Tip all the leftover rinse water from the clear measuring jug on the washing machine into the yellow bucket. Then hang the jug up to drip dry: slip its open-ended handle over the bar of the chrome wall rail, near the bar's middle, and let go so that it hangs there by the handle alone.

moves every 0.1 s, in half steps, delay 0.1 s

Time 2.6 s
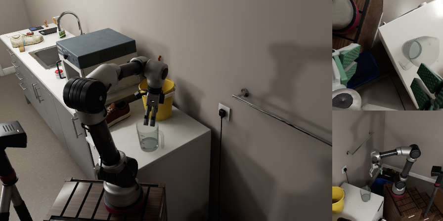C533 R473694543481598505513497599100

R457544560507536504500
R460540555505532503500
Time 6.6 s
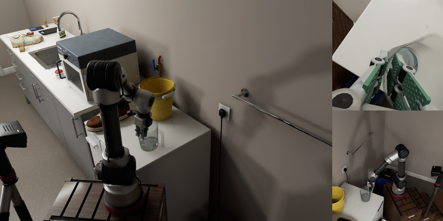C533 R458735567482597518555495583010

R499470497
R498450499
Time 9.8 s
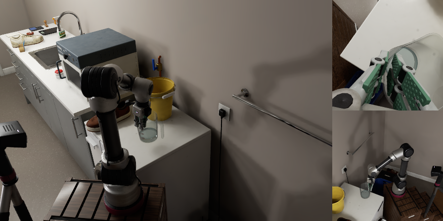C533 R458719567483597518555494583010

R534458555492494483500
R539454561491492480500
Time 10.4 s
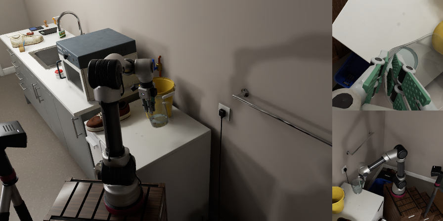C533 R471706586503600505546494588010

R557440582491488470500
R557442582491490470500
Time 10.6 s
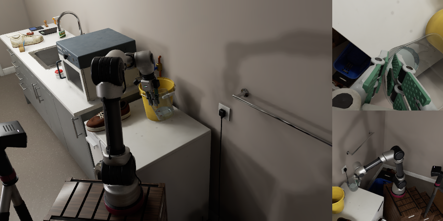C533 R477701595513599501542494591010

R557442582491490473500
R556442583491490473500
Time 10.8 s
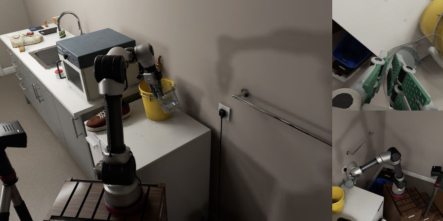C533 R483695603522597497538494592010

R553442584492490471500
R549448582492490471500
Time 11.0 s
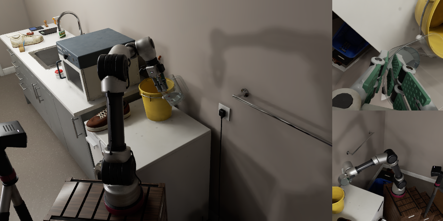C533 R489690612531595495535494594010

R539460573492490471500
R527476558493492470500
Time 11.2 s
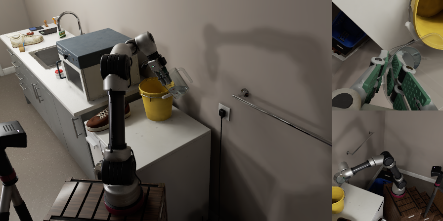C533 R494685620540591493531494595010

R511492535493496470500
R498504518492498471500
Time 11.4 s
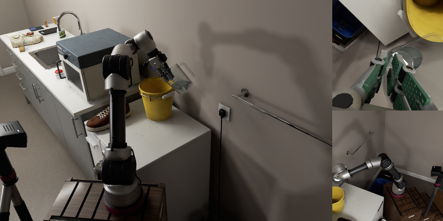C533 R497683626549587491528494596010

R493508507493498474500
R491508503494498477500
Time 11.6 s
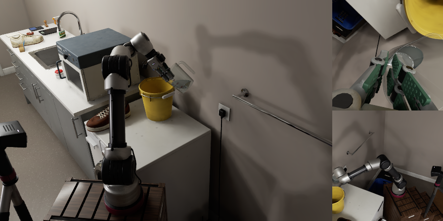C533 R497685627557581488528495596010

R490504501496500481500
R489504502495500482500
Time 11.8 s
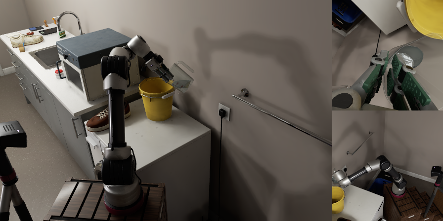C533 R496686628563576486527495596010

R491500503495500482500
R491500503495500482500
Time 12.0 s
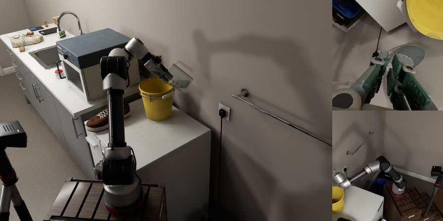C533 R495686628568572485527495596010

R491498506496500481500
R490498505496500481500
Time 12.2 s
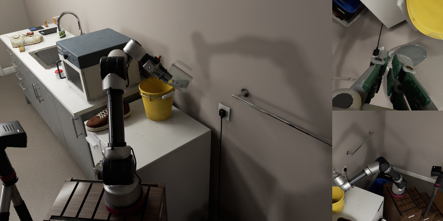C533 R494687629572568483526496596010

R490498508496500483500
R490496508496500483500
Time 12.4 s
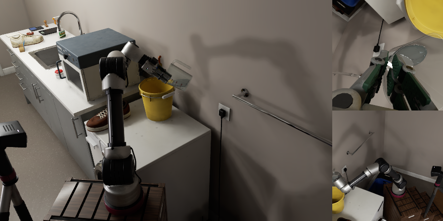C533 R493687630576563482526496596010

R490494508495500482500
R488494507495500482500
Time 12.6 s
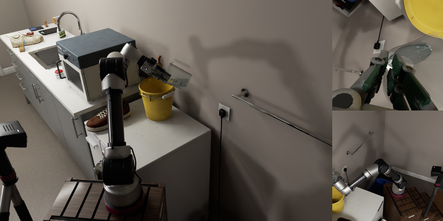C533 R492687631579558481526496596010

R487496509496500483500
R487494509496500483500
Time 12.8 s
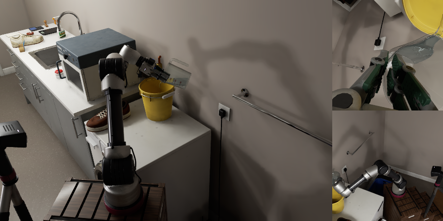C533 R491687632582553480526497597010

R487494509495500482500
R486494510495500482500
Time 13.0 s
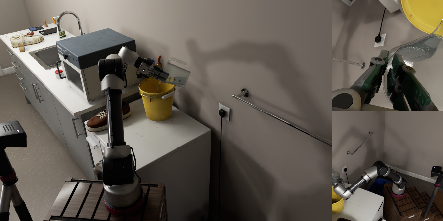C533 R490687633585548479526497597010

R486494510495500482500
R485492509496500483500
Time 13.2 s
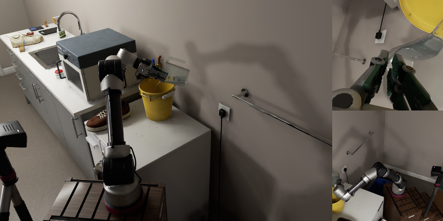C533 R489687634588543478526498597010

R486492510496500483500
R485492512496500483500
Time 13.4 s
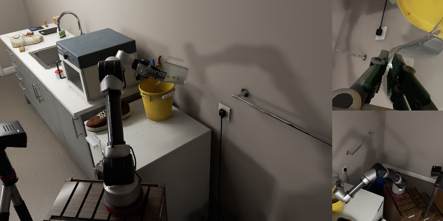C533 R487686635590538477526498597010

R484494514495500482500
R483492515494500480500
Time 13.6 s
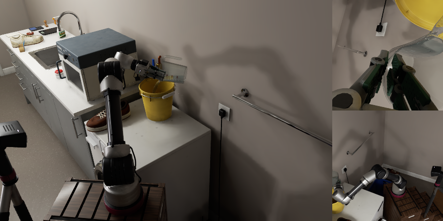C533 R486686637592532476526498597010

R482490517492500478500
R481490519494500477500
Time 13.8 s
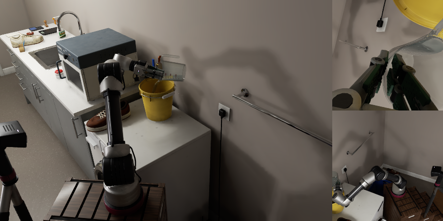C533 R484685639594525476526499597010

R480488516494500477500
R480488513494500477500
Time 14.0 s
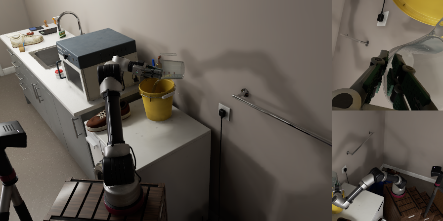C533 R482685641595517475526499597010

R483486508494500480500
R484490506495500482500
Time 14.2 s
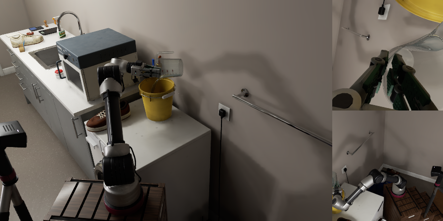C533 R480683642596509475526500597010

R489488502495500485500
R490490501496500488500
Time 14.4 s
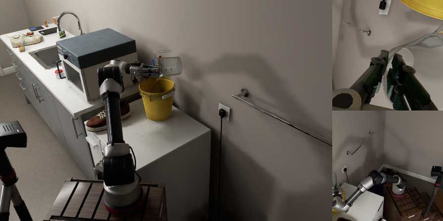C533 R479683643597503475526500597010

hold
hold
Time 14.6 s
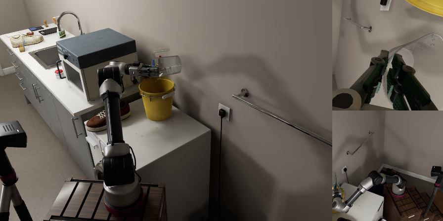C533 R478682643597500475525501597010

R499496497
hold
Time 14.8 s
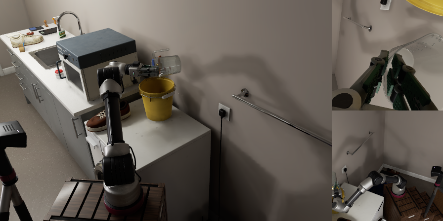C533 R478682643597499474526501597010

hold
hold
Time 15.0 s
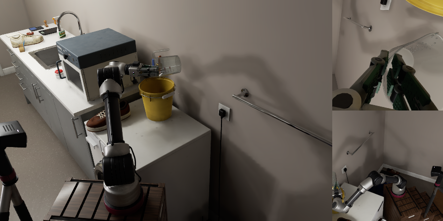C533 R478682643597499474526501597010

hold
R508502495502500508500
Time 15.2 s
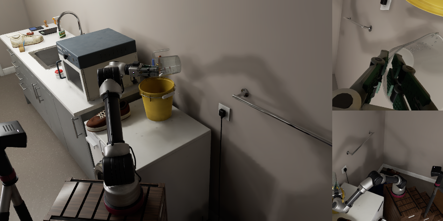C533 R478682643597499474526501597010

R517506492504500517500
R526508486508500524500
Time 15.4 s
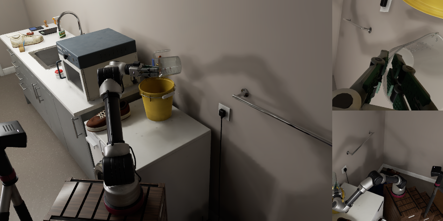C533 R479683643597503474526501597010

R529510478509500530500
R533504464512498534500
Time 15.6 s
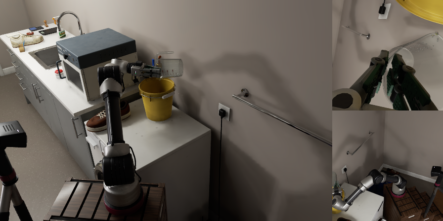C533 R481684642596510474526501597010

R540496449512498536500
R551486433514496538500
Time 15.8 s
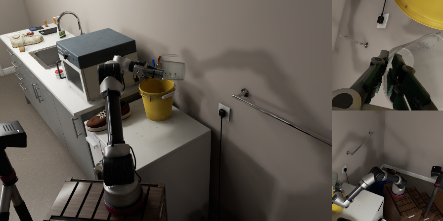C533 R485685638594525476525500597010

R560482422514492538500
R564478413512490536500
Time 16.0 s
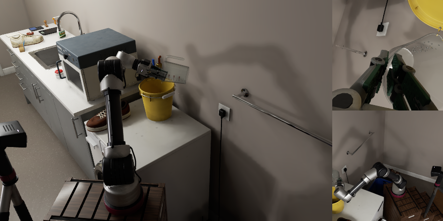C533 R491684631590539479523499597010

R566476409511488535500
R565474406509488534500
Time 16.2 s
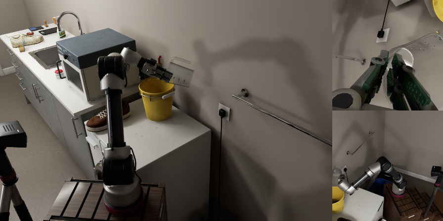C533 R498683622585551485519498598010

R564474405508486531500
R562474404506486528500
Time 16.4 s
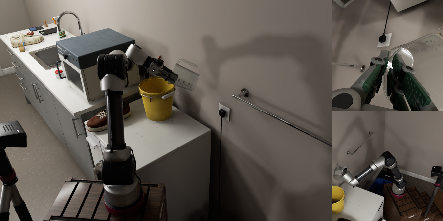C533 R505680613578562490514497599010

R560472403504486527500
R558472402503486525500
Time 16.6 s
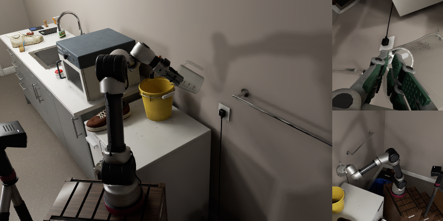C533 R511678603572569496509496600010

R558474402502484523500
R557476401501486520500
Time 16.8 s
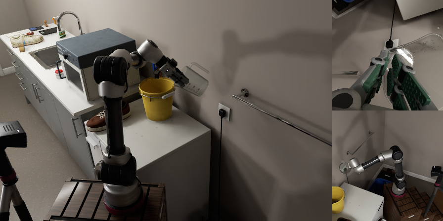C533 R517676593565576501504496600010

R556476398501486517500
R555478397500486514500
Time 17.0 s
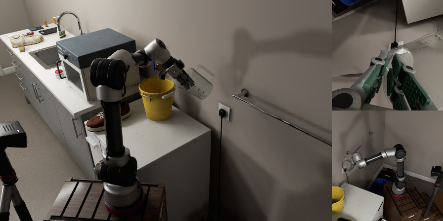C533 R523674583559581505499495600010

R553480396500486514500
R553482396500488512500
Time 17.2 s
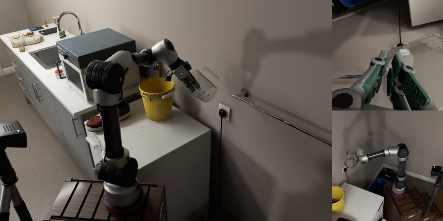C533 R529673573554584508493495600010

R553480396498488511500
R553482396496488509500
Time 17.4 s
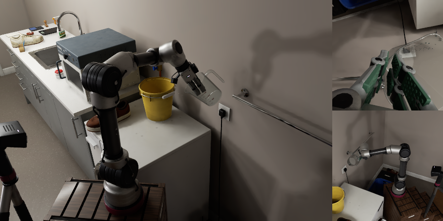C533 R535671562549587511488494599010

R553484396497488508500
R554486394497488508500
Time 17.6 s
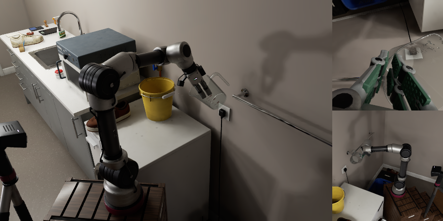C533 R540670552545589513483494598010

R554484394496488507500
R556486395496488507500
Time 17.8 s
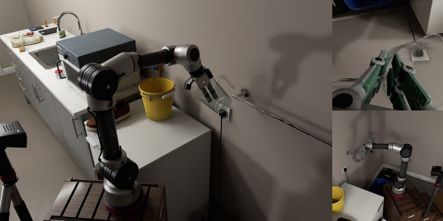C533 R546669542541590515479493597010

R557486397497486505500
R559486398497486505500
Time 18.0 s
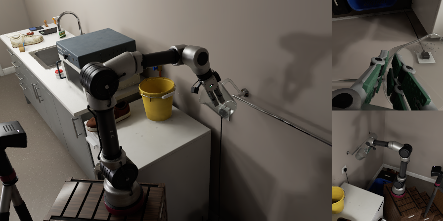C533 R551668531538591516474494596010

R561488399497486505500
R562490400497486505500
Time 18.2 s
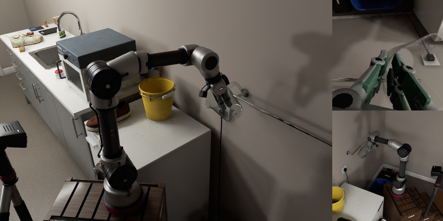C533 R557667521536592518469493595010

R564490401496484502500
R566492402496482502500
